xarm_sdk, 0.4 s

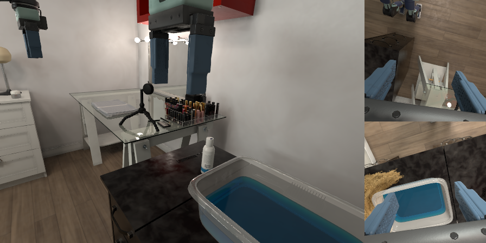R 334 -270 1160, 0 0 -100, 8 100 0, 94. L 186 285 1182, -2 -5 -100, -5 100 -5, 94. Camera 152 -503 1196, 61 72 -33, 77 -64 5
right.set_servo_cartesian([334.4, -270.3, 1160.4, -180.0, 0.1, 175.2])
right.set_gripper_position(850)
left.set_servo_cartesian([186.1, 284.7, 1182.0, -177.2, -1.3, -177.2])
left.set_gripper_position(850)

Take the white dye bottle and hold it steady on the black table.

right.set_servo_cartesian([353.3, -248.6, 1143.9, -180.0, 0.0, 154.4])
left.set_servo_cartesian([243.7, 233.4, 1148.0, -164.1, -9.0, -164.2])
